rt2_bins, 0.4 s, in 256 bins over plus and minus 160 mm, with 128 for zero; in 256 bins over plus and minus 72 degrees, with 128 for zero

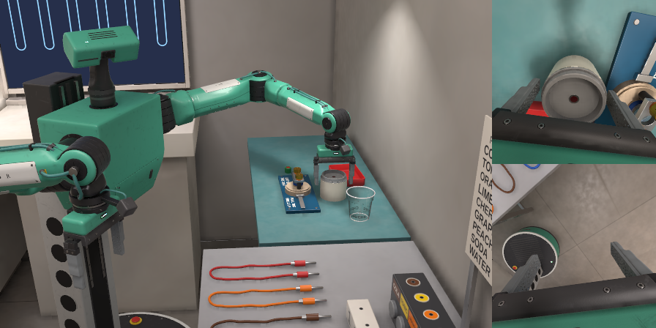R 424 -549 255, 0 0 -100, 0 -100 0, 110. L 639 397 56, 0 0 -100, -92 -40 0, 102. Base. Camera 1022 -1252 812, -36 85 -38, 92 38 -2

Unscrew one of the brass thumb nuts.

0 128 128 128 128 128 128 0 128 128 149 128 128 127 18 128 128 128
